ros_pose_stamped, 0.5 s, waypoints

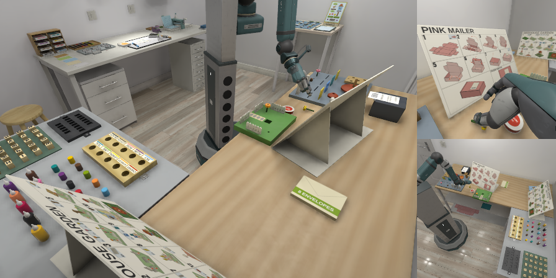R 90 -590 900, 49 -43 -76, -66 -75 0, 21, tips 15 22 124, 15 72 125, 6 44 74. Base. Camera -660 -1288 1357, 27 74 -62, 93 -36 -2
pose: {position: {x: 0.0905, y: -0.5899, z: 0.8997}, orientation: {x: 0.879, y: -0.329, z: 0.322, w: 0.123}}
gripper: {position: 0.0209}
thumb: {thumb_x: 0.0152, thumb_y: 0.0217, thumb_z: 0.1243}
index: {index_x: 0.0155, index_y: 0.0718, index_z: 0.1252}
middle: {middle_x: 0.0061, middle_y: 0.0436, middle_z: 0.0744}
base: {forward: 0.0000, left: 0.0000, turn_left: 0.000}

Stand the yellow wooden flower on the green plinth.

pose: {position: {x: 0.0852, y: -0.5900, z: 0.8174}, orientation: {x: 0.887, y: -0.324, z: 0.308, w: 0.116}}
gripper: {position: 0.0211}
thumb: {thumb_x: 0.0153, thumb_y: 0.0215, thumb_z: 0.1244}
index: {index_x: 0.0154, index_y: 0.0712, index_z: 0.1253}
middle: {middle_x: 0.0060, middle_y: 0.0437, middle_z: 0.0745}
